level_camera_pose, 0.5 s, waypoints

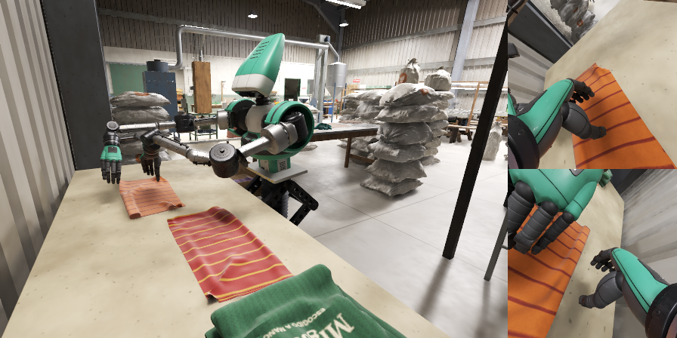R -585 353 1009, -10 99 -8, 48 -2 -88, 70, tips 15 4 124, 21 89 125, 4 89 125, -12 90 122, -28 91 109. L -435 358 1064, -1 100 2, 49 2 -87, 70, tips 15 -4 124, 21 -89 126, 4 -89 126, -13 -90 122, -27 -89 109. Base. Camera 1268, 0 29 96, 100 -1 0
R354588502490599492548498412070t500500500i500500500m500500500r500500500l500500500 L391590516499600502549502413070t500500500i500500500m500500500r500500500l500500500 B500500500

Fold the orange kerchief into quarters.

R364598504495600495548498412070m500501500 L397599521499600502549502413070t500499500l500498499
